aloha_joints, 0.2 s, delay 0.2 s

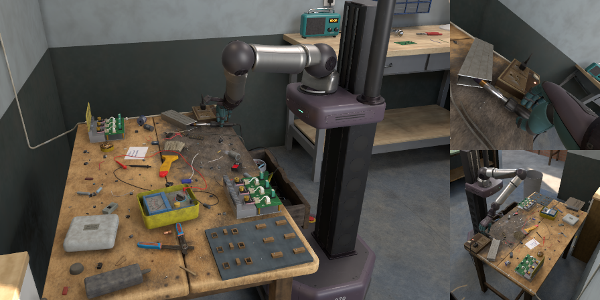R joints -18 80 -52 121 -11 -13 109, 342 -317 26, 6 -21 -98, -6 -98 21, 27, tips 15 26 125, 21 68 125, 4 68 126, -12 69 122, -28 71 109. Torso joints 692. Base. Camera 722 1244 714, -22 -86 -46, -97 25 -1
[-0.318, 1.404, -0.912, 2.119, -0.192, -0.218, 1.908, 0.28, 0.015, 0.026, 0.125, 0.021, 0.068, 0.125, 0.004, 0.068, 0.126, -0.012, 0.069, 0.122, -0.028, 0.071, 0.109, 0.692, 0.000, 0.000, 0.000]

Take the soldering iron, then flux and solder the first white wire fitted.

[-0.309, 1.431, -0.904, 2.103, -0.178, -0.226, 1.912, 0.28, 0.015, 0.025, 0.125, 0.021, 0.067, 0.126, 0.004, 0.068, 0.126, -0.012, 0.069, 0.122, -0.028, 0.071, 0.109, 0.692, 0.000, 0.000, 0.000]
